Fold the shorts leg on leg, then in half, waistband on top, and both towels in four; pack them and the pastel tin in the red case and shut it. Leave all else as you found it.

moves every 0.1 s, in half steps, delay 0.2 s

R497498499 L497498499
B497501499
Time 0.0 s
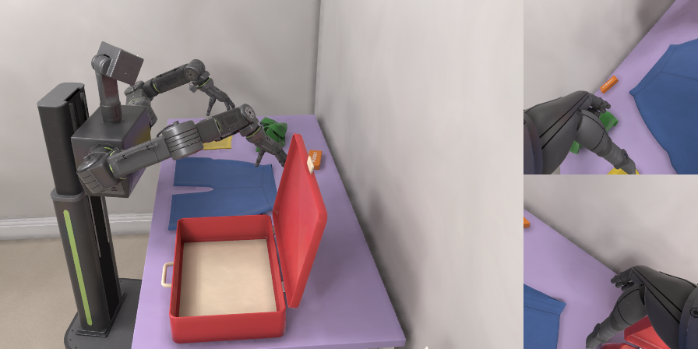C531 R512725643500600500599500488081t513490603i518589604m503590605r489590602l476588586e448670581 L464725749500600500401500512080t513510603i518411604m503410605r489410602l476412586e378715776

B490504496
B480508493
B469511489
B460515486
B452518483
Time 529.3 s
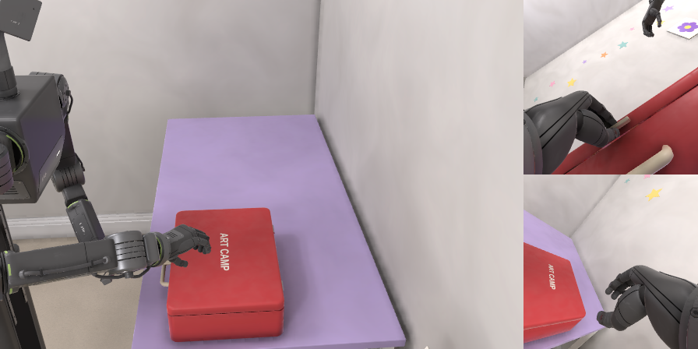C531 R464681472528590534557456569029t512519604i518560605m503561605r489561602l477562592e374639410 L433749552594531487468595499006t511467604i514449606m503448606r488448604l477455592e353712609

L487500501t501511500i501492499m500492499r501491498l500490500
L486500501t501506501i502497499m500498500r501496498l499492500
L488500503t501508501i502495500m500495500r501495499l500490500
L490500502t501510501i502492500m500492500r500493500l500488500
Lt500512500i501490500m500490499r500491500
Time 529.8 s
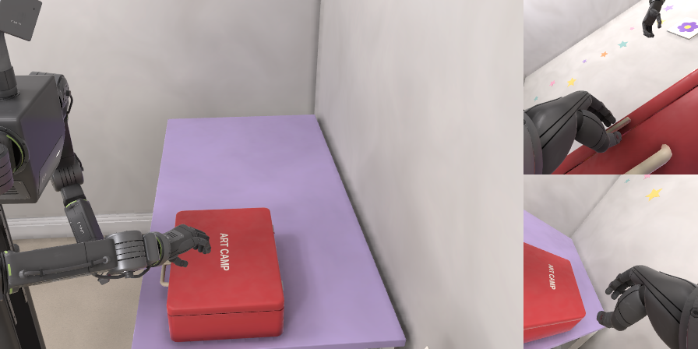C531 R464681472528590534557456569029t512519604i518560605m503561605r489561602l477562592e374639410 L431749552594532487468595498018t512474604i516444605m503443606r489442602l477447592e352712609

Lt500509500i501493500m500494500r500494500l500491499
hold
hold
Ll500499500
hold
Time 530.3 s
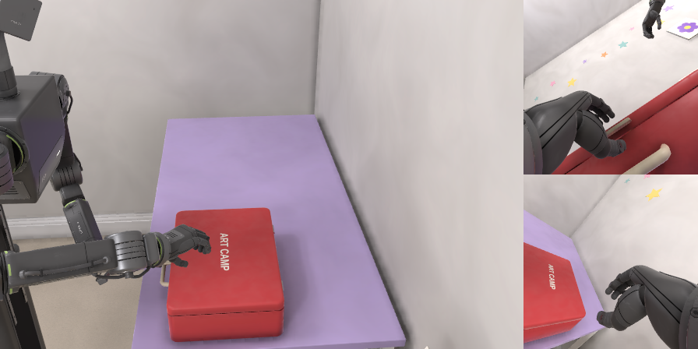C531 R464681472528590534557456569029t512519604i518560605m503561605r489561602l477562592e374639410 L431749552594532487468595499040t512487604i517434605m503434605r489434602l477433591e352712609

hold
hold
L501500504
L503500503
hold
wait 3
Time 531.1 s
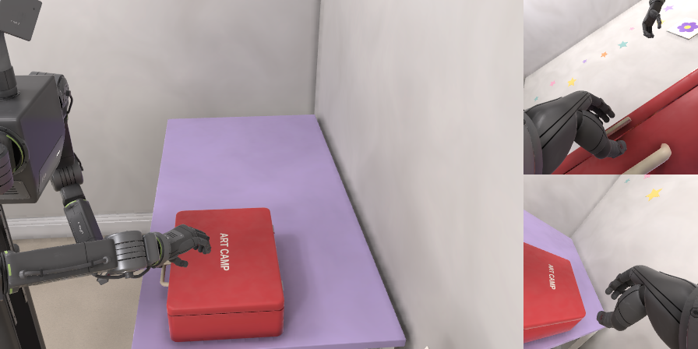C531 R464682472528590534557456569029t512519604i518560605m503561605r489561602l477562592e374639410 L431749552594532487468595499040t512487604i517434605m503434605r489434602l477432592e352712609

B497500500
B488500500
B474500500
B460500500
B449500500
L490496502 B442500499
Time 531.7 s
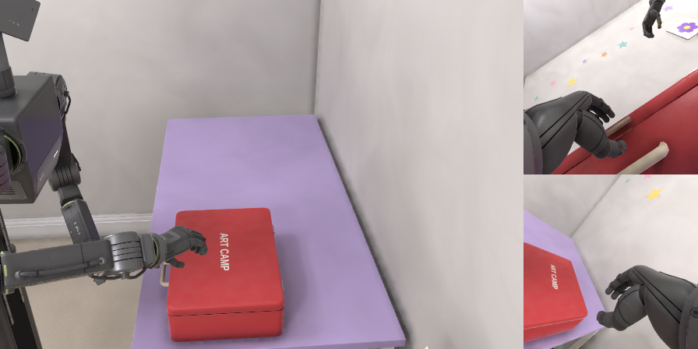C531 R459682472527590534557456569029t512519604i518560605m503561605r489561602l477562592e364639410 L425749552594532487468595498040t512487604i517434605m503434605r489434602l477432592e342712609

B439500499
B440500500
B446500500
B454500500
B466500500
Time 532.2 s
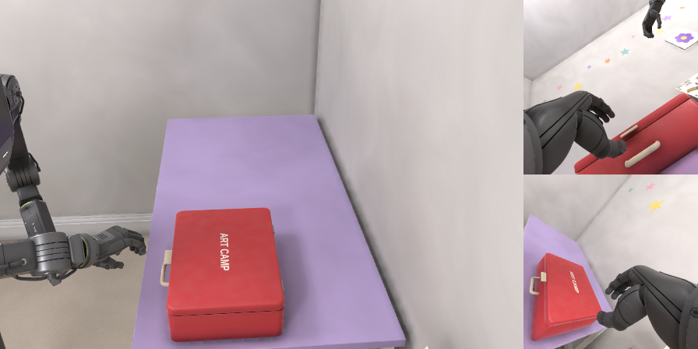C531 R425681471528590535557456569029t512519604i518560605m503561605r489561602l477562592e333639409 L392749551594531487468595499040t512487604i517434605m503434605r489434602l477432592e311712608

B480500500
hold
hold
hold
hold
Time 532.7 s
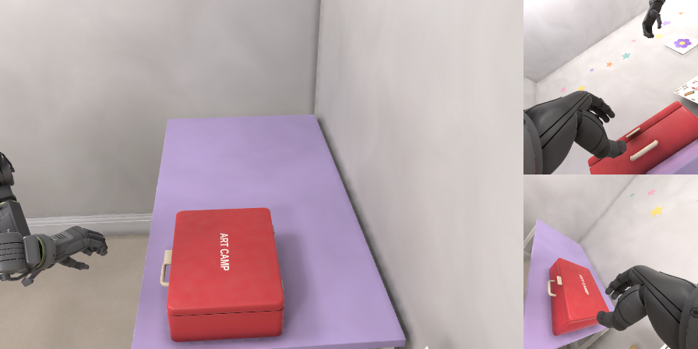C531 R413681470528590534557456569029t512519604i518560605m503561605r489561602l477562592e324639409 L380749551594531487468595499040t512487604i517434605m503434605r489434602l477432592e302712608

hold
hold
hold
hold
hold
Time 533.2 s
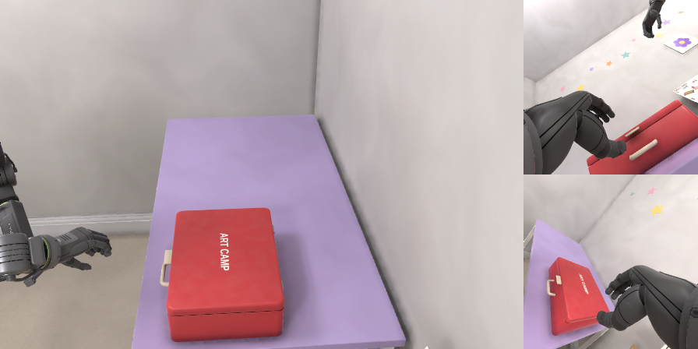C531 R413681470528590534557456569029t512519604i518560605m503561605r489561602l477562592e324639409 L380749551594531487468595499040t512487604i517434605m503434605r489434602l477432592e302712608

hold
hold
hold
hold
hold
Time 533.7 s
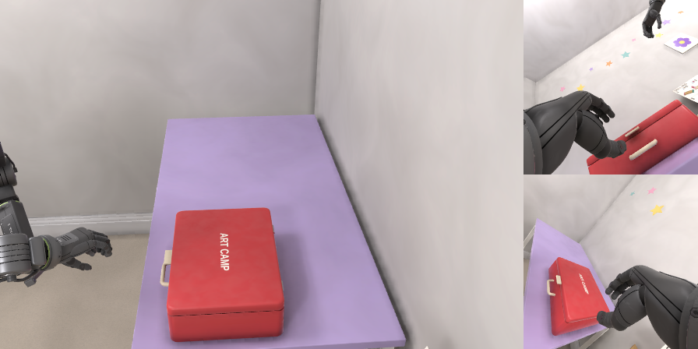C531 R414682470528590534557456569029t512519604i518560605m503561605r489561602l477562592e324639409 L381749551594531487468595499040t512487604i517434605m503434605r489434602l477432592e302712608

hold
hold
hold
hold
hold
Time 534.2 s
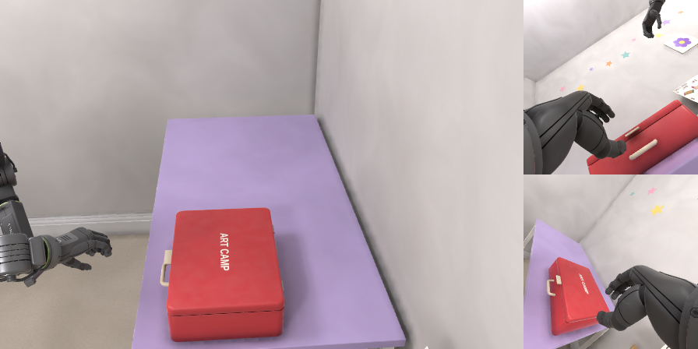C531 R414682470528590534557456569029t512519604i518560605m503561605r489561602l477562592e324639409 L381749551594532487468595499040t512487604i517434605m503434605r489434602l477432592e302712608

hold
hold
hold
hold
hold
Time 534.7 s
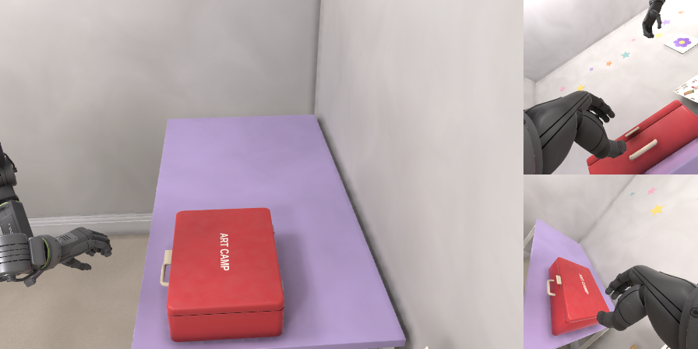C531 R414682470528590534557456569029t512519604i518560605m503561605r489561602l477562592e324639409 L381749551594532487468595499040t512487604i517434605m503434605r489434602l477432592e302712608

done
